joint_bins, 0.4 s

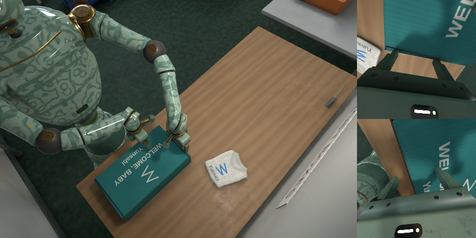R joints 75 -10 -106 65 98 -84 18, 417 102 115, 8 0 -100, 100 -5 8, 96. L joints 82 24 -114 58 119 -70 -41, 551 213 108, 0 -5 -100, -100 6 0, 90. Torso joints 439. Base. Camera 914 -32 1128, -39 29 -87, 71 70 -9

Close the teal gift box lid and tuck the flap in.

126 127 128 126 127 129 127 223 128 128 128 128 128 128 128 208 128 128 128 128
